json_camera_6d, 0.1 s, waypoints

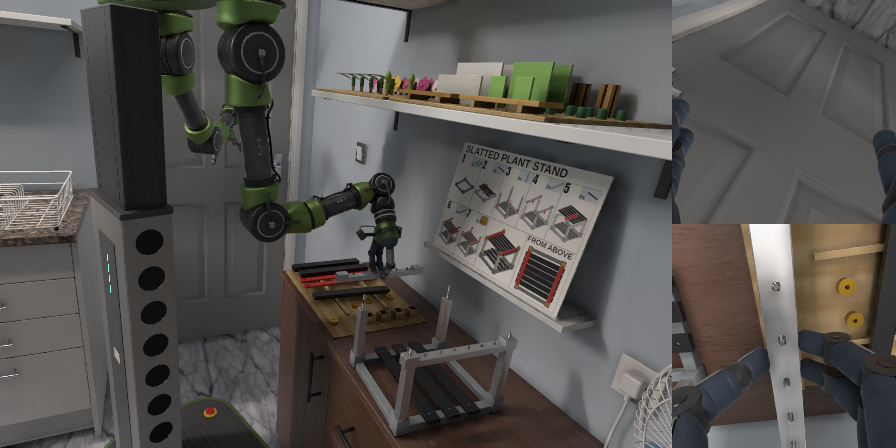R 128 135 1204, -9 94 32, -36 -33 87, 17, tips 0 -17 144, 12 17 146, -12 17 147. L -497 -315 1948, -6 68 73, -76 45 -47, 126, tips 0 75 145, 12 -74 147, -12 -74 147. Base. Camera 1471, 8 -94 -32
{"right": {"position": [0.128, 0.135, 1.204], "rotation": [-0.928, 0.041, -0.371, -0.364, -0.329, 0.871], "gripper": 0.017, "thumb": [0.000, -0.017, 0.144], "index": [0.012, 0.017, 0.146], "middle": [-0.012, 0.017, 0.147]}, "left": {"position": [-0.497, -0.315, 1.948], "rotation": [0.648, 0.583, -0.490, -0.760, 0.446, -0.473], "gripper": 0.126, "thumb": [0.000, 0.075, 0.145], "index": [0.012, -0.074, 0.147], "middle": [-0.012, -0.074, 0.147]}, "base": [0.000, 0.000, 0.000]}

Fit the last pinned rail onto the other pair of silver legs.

{"right": {"position": [0.156, 0.128, 1.118], "rotation": [-0.911, 0.057, -0.409, -0.404, -0.323, 0.856], "gripper": 0.002, "thumb": [0.000, -0.004, 0.139], "index": [0.012, 0.005, 0.142], "middle": [-0.012, 0.005, 0.143]}, "left": {"position": [-0.497, -0.315, 1.948], "rotation": [0.648, 0.584, -0.489, -0.760, 0.447, -0.472], "gripper": 0.126, "thumb": [0.000, 0.075, 0.145], "index": [0.012, -0.074, 0.147], "middle": [-0.012, -0.074, 0.147]}, "base": [0.000, 0.000, -0.001]}
